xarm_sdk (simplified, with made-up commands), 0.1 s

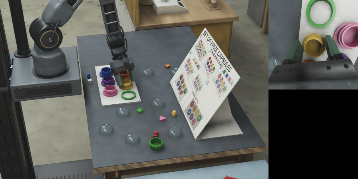R 383 6 31, 16 -43 -89, -94 -33 -1, 57. Base. Camera 171 -1670 1084, 12 83 -55, 99 -16 -2
arm.set_servo_cartesian([383.0, 5.8, 31.2, -179.3, -27.3, -70.8])
arm.set_gripper_position(519)
base.move(0.0, 0.0, 0.0)

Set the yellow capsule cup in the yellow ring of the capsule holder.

arm.set_servo_cartesian([382.9, 5.7, 31.2, -179.1, -27.3, -70.7])
arm.set_gripper_position(571)
base.move(0.1, 0.0, 0.0)
